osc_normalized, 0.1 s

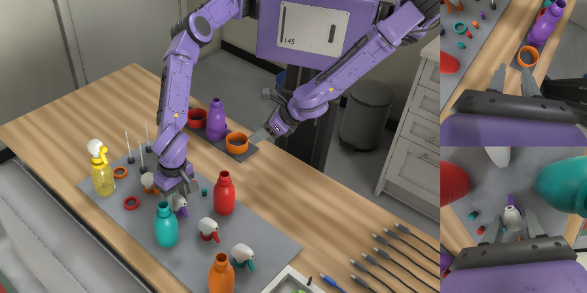R 664 -205 50, 0 0 -100, 93 -38 0, 47. L 412 -64 129, -4 -64 -77, -100 7 0, 34. Base. Camera 1347 180 945, -69 -27 -67, -36 93 0

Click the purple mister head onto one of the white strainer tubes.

[0.003, -0.002, -0.002, 0.000, 0.000, 0.000, 0.85, 0.000, 0.000, 0.000, 0.000, 0.000, 0.000, 0.27, 0.000, 0.000, 0.000]
